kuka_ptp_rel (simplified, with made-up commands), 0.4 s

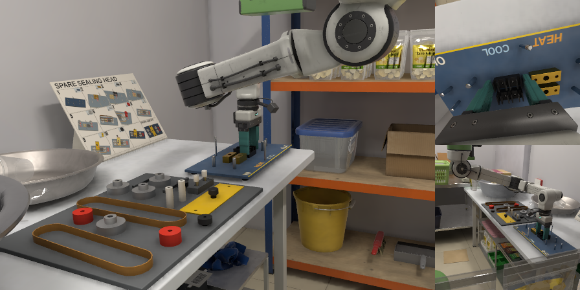R joints 1 74 86 80 -74 -91 -81, 714 -372 41, 0 0 -100, -1 100 0, 64. Torso joints 316. Base. Camera 206 779 348, 46 -86 -23, -88 -47 -4

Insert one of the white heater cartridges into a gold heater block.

PTP_REL {A1 -9.25, A2 1.36, A3 -0.57, A4 10.57, A5 -1.83, A6 -3.37, A7 -0.91}
